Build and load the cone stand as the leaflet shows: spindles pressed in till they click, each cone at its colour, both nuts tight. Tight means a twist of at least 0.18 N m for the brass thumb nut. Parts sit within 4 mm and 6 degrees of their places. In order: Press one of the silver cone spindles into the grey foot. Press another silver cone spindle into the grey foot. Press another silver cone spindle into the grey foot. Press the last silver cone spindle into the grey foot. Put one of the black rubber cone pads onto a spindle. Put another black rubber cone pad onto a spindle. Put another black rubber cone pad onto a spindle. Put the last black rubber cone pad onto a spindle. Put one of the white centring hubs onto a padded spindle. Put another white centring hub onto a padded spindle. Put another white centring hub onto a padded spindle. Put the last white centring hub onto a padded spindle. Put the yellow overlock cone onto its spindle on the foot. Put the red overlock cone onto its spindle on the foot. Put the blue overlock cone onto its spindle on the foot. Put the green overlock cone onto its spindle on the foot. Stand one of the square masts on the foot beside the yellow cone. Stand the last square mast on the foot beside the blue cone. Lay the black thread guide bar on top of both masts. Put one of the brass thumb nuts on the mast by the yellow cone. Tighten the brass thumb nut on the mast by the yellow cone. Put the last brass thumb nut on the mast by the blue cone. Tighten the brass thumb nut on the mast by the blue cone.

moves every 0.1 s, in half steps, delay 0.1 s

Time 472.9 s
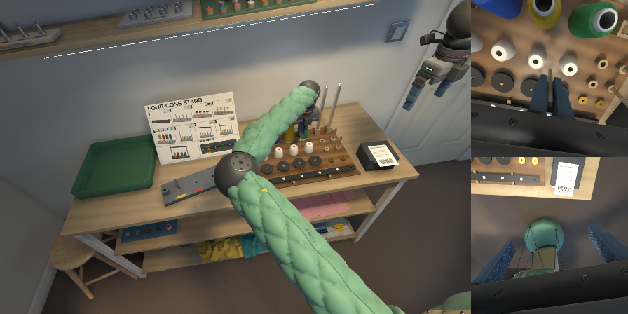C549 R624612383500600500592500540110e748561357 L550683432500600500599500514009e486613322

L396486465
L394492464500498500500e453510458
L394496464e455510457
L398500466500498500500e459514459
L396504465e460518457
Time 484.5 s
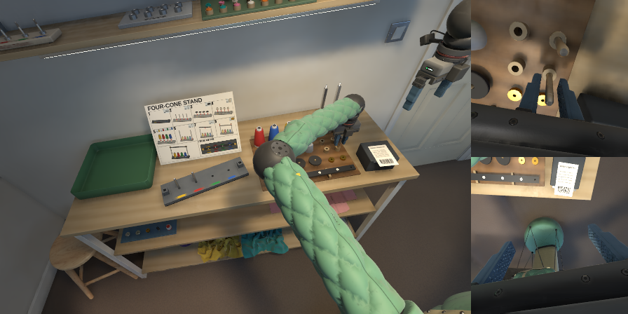C549 R624612383500600500592500540110e747561357 L601703431500600500599500513026e514622342

hold
hold
hold
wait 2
L497482496
L497468496
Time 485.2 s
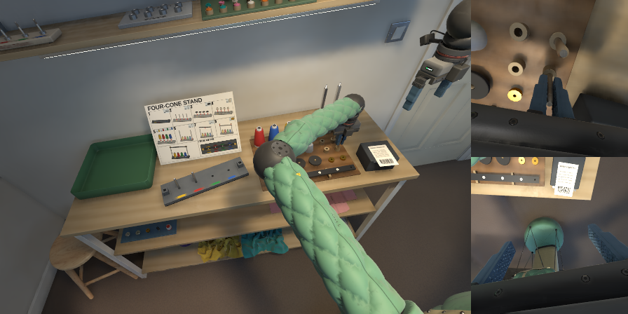C549 R624612383500600500592500540110e747561357 L600702432500600500599500513009e514621342

L496462495
L488466493e504492502
L467472489e486492492
L446478482500498500500e467496482
L422482475e449502472
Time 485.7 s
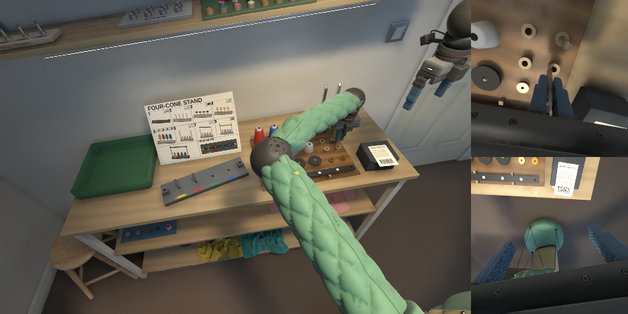C549 R624612383500600500592500540110e747561358 L595694430500600500599500513009e508616338

L408482472e440502464
L403484469498498499500e439504462
L401484468e439500457
L401484468e440504455
L401486468500498500500e441506454
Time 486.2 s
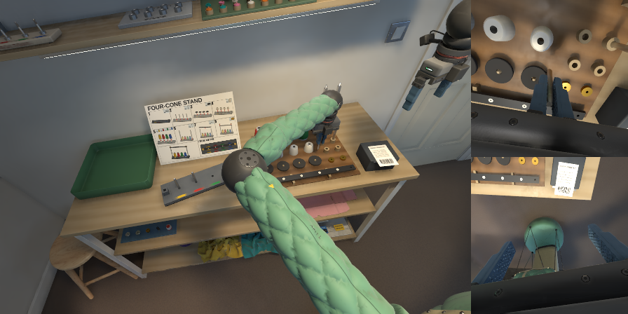C549 R624612383500600500592500540110e748561357 L572691424500600500599500514009e492614328

L399488467e444506453
L401490468e448506453
L398494466e449508451
L398496466499498502500
L398498469
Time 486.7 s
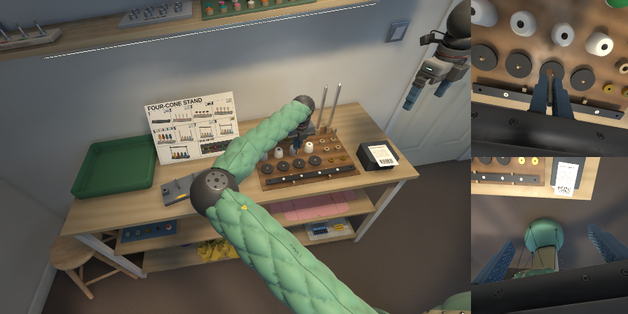C549 R624612383500600500592500540110e748561358 L545689416500600500599500515009e474613312

L400500470500498500500e456516451
L402504471e462514454
L398502473500498500500e465514456
L399504476e469516460
L396504477e471518461
